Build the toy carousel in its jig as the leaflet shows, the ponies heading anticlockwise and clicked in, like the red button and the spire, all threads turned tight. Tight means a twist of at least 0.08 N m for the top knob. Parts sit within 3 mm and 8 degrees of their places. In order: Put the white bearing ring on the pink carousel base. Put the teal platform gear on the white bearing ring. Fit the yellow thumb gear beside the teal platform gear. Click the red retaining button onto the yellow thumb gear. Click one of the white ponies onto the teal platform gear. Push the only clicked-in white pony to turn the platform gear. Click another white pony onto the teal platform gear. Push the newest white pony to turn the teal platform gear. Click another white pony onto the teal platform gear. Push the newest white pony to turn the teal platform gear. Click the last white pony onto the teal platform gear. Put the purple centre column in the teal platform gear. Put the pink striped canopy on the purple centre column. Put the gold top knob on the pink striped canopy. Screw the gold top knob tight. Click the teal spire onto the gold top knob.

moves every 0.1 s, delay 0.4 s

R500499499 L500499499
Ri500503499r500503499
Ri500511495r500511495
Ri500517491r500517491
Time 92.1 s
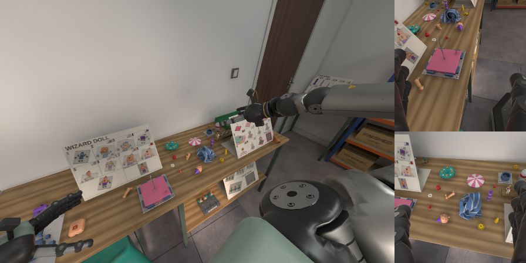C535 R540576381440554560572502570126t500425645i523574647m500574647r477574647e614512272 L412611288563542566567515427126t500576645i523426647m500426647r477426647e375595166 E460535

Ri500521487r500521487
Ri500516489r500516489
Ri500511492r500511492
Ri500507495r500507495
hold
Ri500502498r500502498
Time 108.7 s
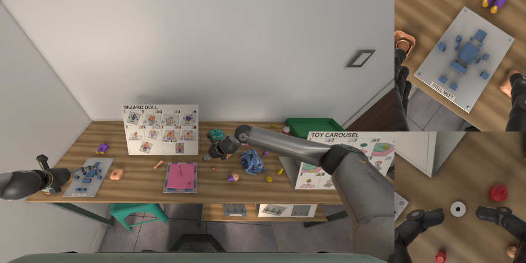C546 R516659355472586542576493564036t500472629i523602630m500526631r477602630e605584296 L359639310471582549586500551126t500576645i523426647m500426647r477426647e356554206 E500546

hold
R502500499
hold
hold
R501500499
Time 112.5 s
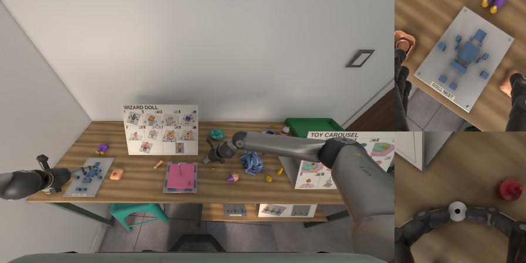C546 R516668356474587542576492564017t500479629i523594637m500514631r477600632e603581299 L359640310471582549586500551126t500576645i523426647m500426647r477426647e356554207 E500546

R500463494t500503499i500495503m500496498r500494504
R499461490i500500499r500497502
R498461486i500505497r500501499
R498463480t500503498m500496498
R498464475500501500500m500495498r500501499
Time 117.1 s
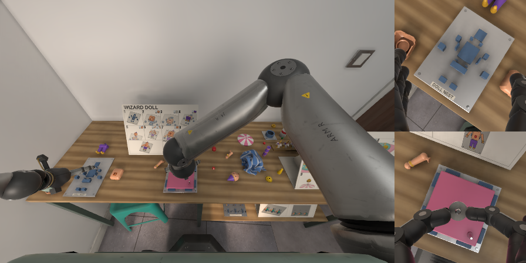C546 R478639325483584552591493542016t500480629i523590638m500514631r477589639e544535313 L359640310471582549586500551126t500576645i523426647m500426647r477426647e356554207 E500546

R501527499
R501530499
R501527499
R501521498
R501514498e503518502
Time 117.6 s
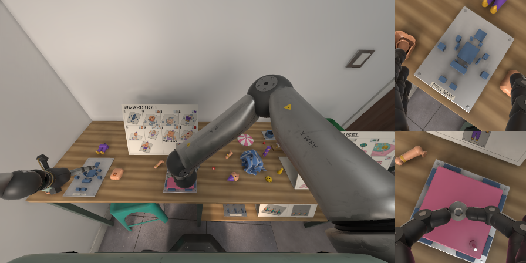C546 R478651325481582555591493542016t500480629i523590638m500514631r477589639e542545314 L359640310471582549586500551126t500576645i523426647m500426647r477426647e356554207 E500546

R500510499e507519501
R501506499e506513501
hold
R501501499
Rt500502498m500494497
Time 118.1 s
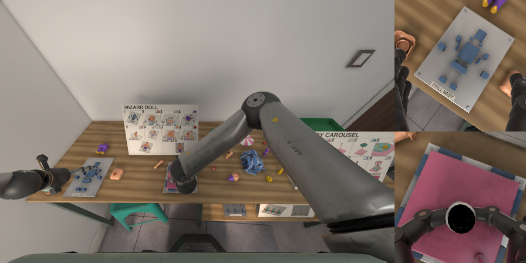C546 R478662325481582555591493542016t500480629i523590638m500514631r477589639e542555315 L359639310471582549586500551126t500576645i523426647m500426647r477426647e356554207 E500546

Ri500498502r500498501
Rt500501499i500499501m500497498r500499501
Rt500500501i500500499m500500501r500501500
Ri500501499m500501501r500501499
Rt500499500
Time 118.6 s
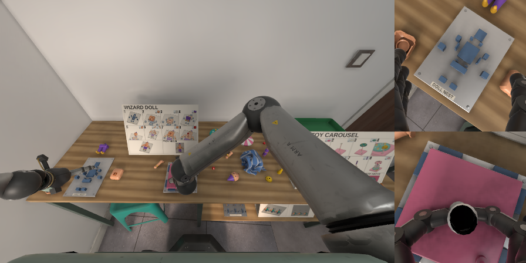C546 R478663325481582555591493541017t500480628i523589639m500514631r477588639e543557315 L359640310471582549586500551126t500576645i523426647m500426647r477426647e356554207 E500546

Rt500498500m500502500
Rt500497500m500502500
Rt500493501m500507500r500501500
Rt500491502i500506496m500508499r500506496
Ri500509494m500506499r500508495
Rt500493502i500509493r500509494
Ri500506495r500507495
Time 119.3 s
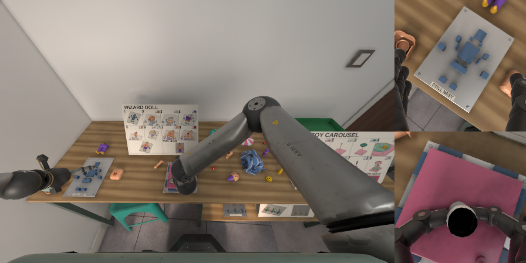C546 R478663325481582555591493541021t500478628i523590638m500517632r477590638e543557315 L359640310471582549586500551126t500576645i523426647m500426647r477426647e356554207 E500546

Ri500504496r500505496
Rt500496502
Rm500499500
Rt500497502i500501499
Rt500498502
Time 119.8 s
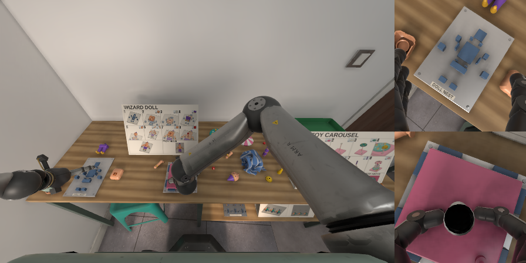C546 R478663325481582555591493542033t500473628i523601631m500523631r477601631e543557315 L359640310471582549586500551126t500576645i523426647m500426647r477426647e356554207 E500546

hold
R501496498t500493502m500505500
R501489498
R503480494t500497500m500504500
R508474485t500502499
R511473478t500504499
R511475477t500504499
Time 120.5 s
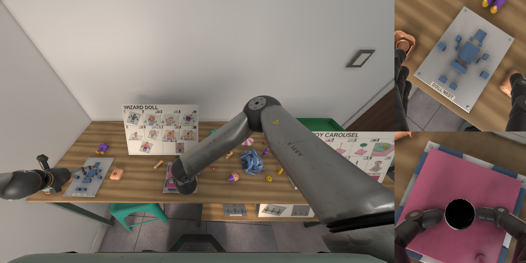C546 R478661325481582554591493542040t500468630i523602629m500525631r477602629e543555315 L359640310471582549586500551126t500576645i523426647m500426647r477426647e356554207 E500546

R508476482e490480497
R504475492e490469495
R503471501e497464494
R505464506500502499500e503457492
R508463510500504500500e507456490
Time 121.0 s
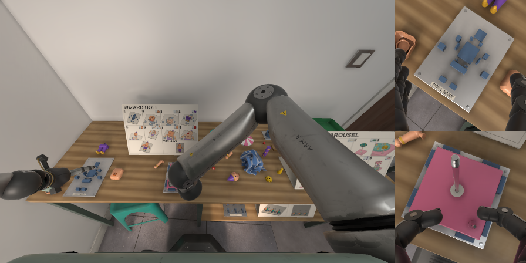C546 R482647315481582554591494542039t500470629i523602629m500527631r477602629e542546315 L359639310471582549586500551126t500576645i523426647m500426647r477426647e356554207 E500546

R509471513500505500500e511469493
R513479517500507500500
R518485522500509500500
R524489527499513500500
R530491531499516499500e517492498
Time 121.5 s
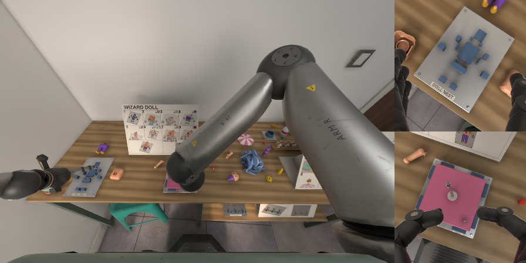C546 R485630319484582556593493537038t500471629i523602629m500527631r477602629e544525311 L359639310471582549586500551126t500576645i523426647m500426647r477426647e356554207 E500546

R532494532500517499500e509484494
R534496532500519500500e509488495
R534498532500519500500e512498499
R534500532500518499500
R533501535500518499500
